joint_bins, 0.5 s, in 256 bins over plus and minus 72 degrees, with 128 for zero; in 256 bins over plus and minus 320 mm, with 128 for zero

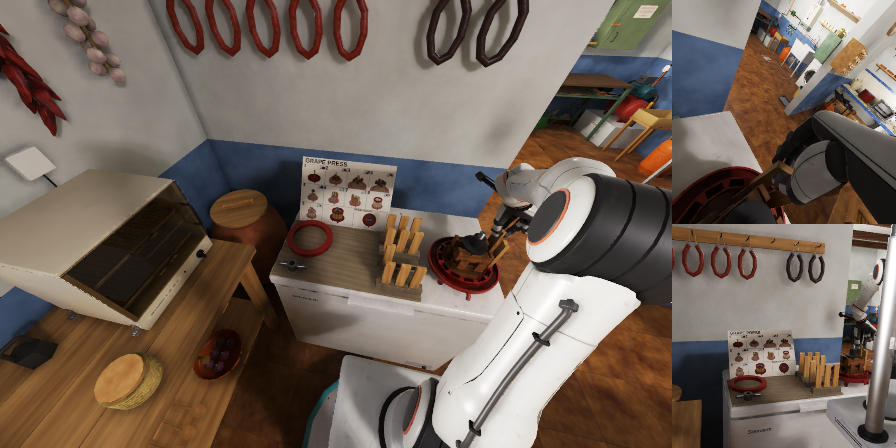R joints 20 20 100 -52 41 58, 653 -288 1048, 2 -1 -100, 51 -86 2, 9, tips 21 50 176, 34 80 178, 9 81 177, -15 61 79, -31 60 72. Torso joints 569. Base. Head 12 46. Camera 21 172 1637, 68 14 -72, 20 -98 0

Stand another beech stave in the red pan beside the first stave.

128 129 131 126 123 133 0 128 128 128 128 128 128 128 128 128 128 128 128 128 128 128 128 128 128 128 128 128
